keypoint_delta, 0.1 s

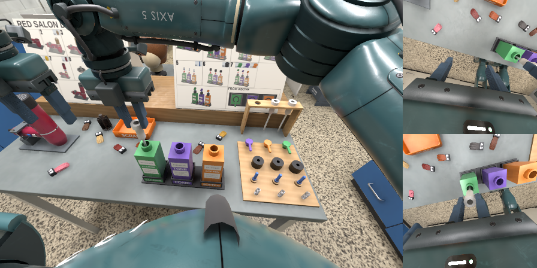R -151 236 267, 2 100 1, 100 -1 -8, 26. L -323 209 251, 0 100 1, 100 0 -3, 76. Base. Head 5 46. Camera 466, 0 72 69, 100 0 0

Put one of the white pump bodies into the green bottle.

R500506500514500499485501501 L500500500 B500500500
